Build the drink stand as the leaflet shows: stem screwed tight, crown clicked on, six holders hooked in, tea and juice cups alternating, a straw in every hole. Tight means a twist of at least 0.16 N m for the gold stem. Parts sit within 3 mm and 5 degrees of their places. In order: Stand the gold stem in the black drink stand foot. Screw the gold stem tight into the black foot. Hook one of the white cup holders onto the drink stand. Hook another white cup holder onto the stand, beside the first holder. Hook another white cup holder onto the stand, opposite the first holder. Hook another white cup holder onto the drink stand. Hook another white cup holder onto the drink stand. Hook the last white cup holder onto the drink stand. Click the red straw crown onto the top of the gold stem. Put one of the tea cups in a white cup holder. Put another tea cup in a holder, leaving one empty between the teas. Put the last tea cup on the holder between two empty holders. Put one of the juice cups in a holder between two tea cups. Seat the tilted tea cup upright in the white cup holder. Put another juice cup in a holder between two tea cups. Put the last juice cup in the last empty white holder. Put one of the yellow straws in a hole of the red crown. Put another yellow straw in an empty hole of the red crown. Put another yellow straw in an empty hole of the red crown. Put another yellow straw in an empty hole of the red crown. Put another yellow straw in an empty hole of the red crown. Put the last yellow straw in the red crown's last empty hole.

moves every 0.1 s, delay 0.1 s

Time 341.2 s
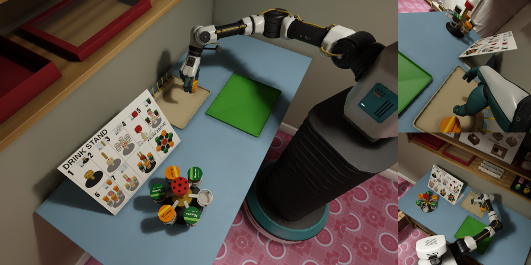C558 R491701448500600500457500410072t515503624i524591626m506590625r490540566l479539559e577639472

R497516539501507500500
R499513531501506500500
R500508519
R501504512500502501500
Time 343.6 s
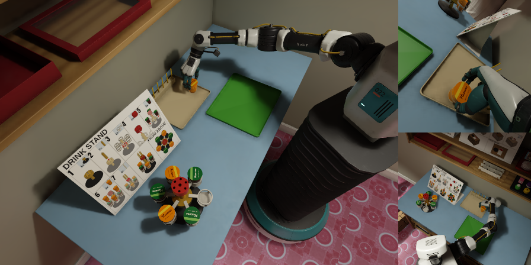C558 R490719467500600500446500416056t515512624i524583626m506581625r490540566l479539559e574651465

Rt500499500i500495500m500495500
Ri500495500m500495500
Ri500495500m500495500
Ri500494500m500495500
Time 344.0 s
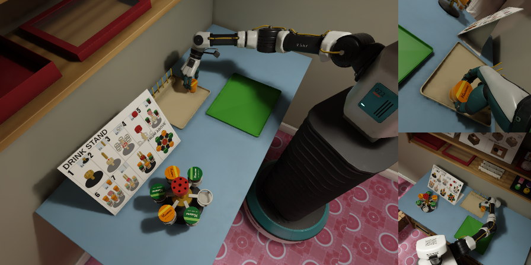C558 R489721467499600500446500416050t515512624i524578626m506576625r490540566l479539559e574653464

Ri500494500m500501500
Ri500494500m500501500
Rt501505500i500498499m500498499
Rt501511500i500497499m500494499r500500498l500500499
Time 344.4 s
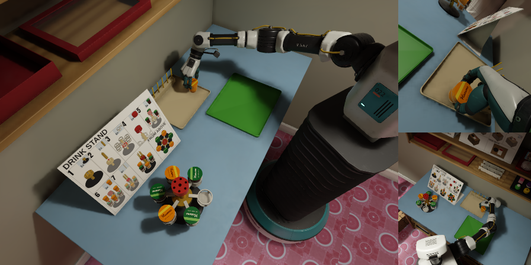C558 R489721467499600500446500416049t515510624i524573626m506575626r490540566l479539559e574653464

Rt501517498i499494498m500492498r500500497l500500497
Rt501516498m500493498
Rt501516498i499491499m500492498r500500497l501500497
Rr500500497
